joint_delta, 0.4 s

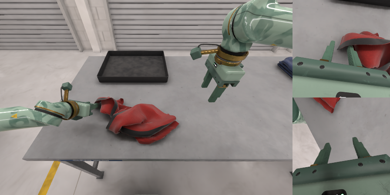R joints 118 50 -96 113 139 -113 10, 464 -220 990, 0 -1 -100, 100 1 0, 60. L joints 93 68 -110 128 37 -58 93, 519 260 843, 70 -15 -70, -21 -98 0, 35. Torso joints 246. Base. Head 0 49. Camera 184 0 1278, 66 0 -75, 0 -100 0

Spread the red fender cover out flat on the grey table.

L479470504458477518508500 B500500500 E499500
